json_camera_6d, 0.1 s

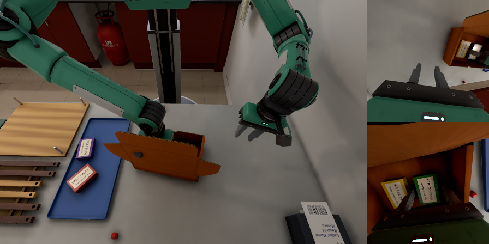R -92 105 652, 0 58 81, -98 -18 13, 74. L 195 42 535, -20 54 82, -96 -28 -5, 35. Base. Camera 619, 0 -58 -81
{"right": {"position": [-0.092, 0.105, 0.652], "rotation": [-0.216, 0.796, -0.566, -0.976, -0.175, 0.126], "gripper": 0.074}, "left": {"position": [0.195, 0.042, 0.535], "rotation": [-0.199, 0.797, -0.570, -0.960, -0.275, -0.050], "gripper": 0.035}, "base": [0.000, 0.000, 0.000]}

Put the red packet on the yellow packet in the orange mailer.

{"right": {"position": [-0.094, 0.077, 0.613], "rotation": [-0.217, 0.794, -0.567, -0.976, -0.176, 0.127], "gripper": 0.074}, "left": {"position": [0.195, 0.042, 0.535], "rotation": [-0.199, 0.797, -0.570, -0.960, -0.275, -0.050], "gripper": 0.035}, "base": [0.000, 0.000, 0.000]}
